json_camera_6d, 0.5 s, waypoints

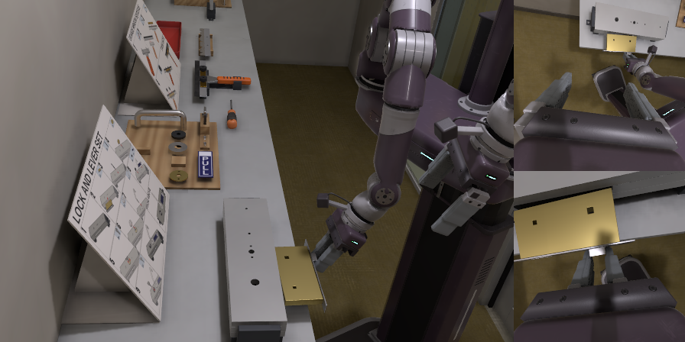R 137 200 1215, -56 73 40, -13 -55 82, 24. L 283 49 860, -41 67 62, 4 -66 75, 94. Base. Camera 879, 8 -82 -56
{"right": {"position": [0.137, 0.200, 1.215], "rotation": [-0.820, -0.405, -0.405, -0.134, -0.551, 0.824], "gripper": 0.024}, "left": {"position": [0.283, 0.049, 0.860], "rotation": [-0.913, -0.329, -0.243, 0.039, -0.662, 0.748], "gripper": 0.094}, "base": [0.000, 0.000, 0.000]}

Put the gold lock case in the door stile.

{"right": {"position": [0.129, 0.196, 1.213], "rotation": [-0.811, -0.405, -0.422, -0.154, -0.547, 0.823], "gripper": 0.000}, "left": {"position": [0.283, 0.049, 0.860], "rotation": [-0.913, -0.328, -0.242, 0.039, -0.661, 0.749], "gripper": 0.094}, "base": [0.000, 0.000, 0.000]}
